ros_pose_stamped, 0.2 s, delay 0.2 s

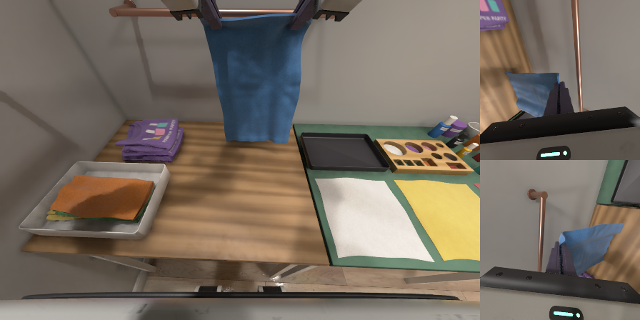R 606 -123 1205, 79 10 -60, -61 3 -79, 4. L 612 55 1204, 77 -18 -61, 61 -3 79, 3. Base. Head 0 50. Camera 147 0 1278, 64 0 -77, 0 -100 0
right_pose: {position: {x: 0.6064, y: -0.1231, z: 1.2047}, orientation: {x: -0.639, y: 0.628, z: -0.277, w: 0.348}}
right_gripper: {position: 0.0039}
left_pose: {position: {x: 0.6123, y: 0.0553, z: 1.2042}, orientation: {x: 0.671, y: 0.593, z: 0.257, w: 0.362}}
left_gripper: {position: 0.0028}
base: {forward: 0.0000, left: 0.0000, turn_left: 0.000}
head: {pan: 0.001, tilt: 0.872}

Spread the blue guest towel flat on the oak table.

right_pose: {position: {x: 0.6263, y: -0.1115, z: 1.1937}, orientation: {x: -0.639, y: 0.622, z: -0.281, w: 0.354}}
right_gripper: {position: 0.0000}
left_pose: {position: {x: 0.6331, y: 0.0669, z: 1.1924}, orientation: {x: 0.668, y: 0.590, z: 0.264, w: 0.369}}
left_gripper: {position: 0.0008}
